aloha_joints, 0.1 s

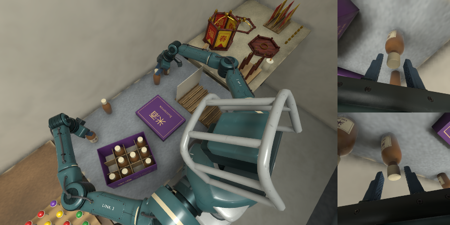R joints 82 41 -90 56 104 -58 -35, 656 -292 127, 33 33 -88, -71 71 0, 44. L joints 77 35 -75 58 89 -82 -54, 609 250 126, 6 -23 -97, 97 26 0, 44. Torso joints 369. Base. Camera 89 227 1008, 31 -36 -88, -71 -71 4
[1.346, 0.609, -1.310, 1.010, 1.545, -1.439, -0.944, 0.40, 1.440, 0.718, -1.579, 0.978, 1.815, -1.021, -0.616, 0.40, 0.369, 0.000, 0.000, 0.000]

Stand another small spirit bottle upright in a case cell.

[1.349, 0.609, -1.314, 1.016, 1.539, -1.441, -0.937, 0.03, 1.439, 0.718, -1.579, 0.978, 1.815, -1.021, -0.616, 0.03, 0.369, 0.000, 0.000, 0.000]
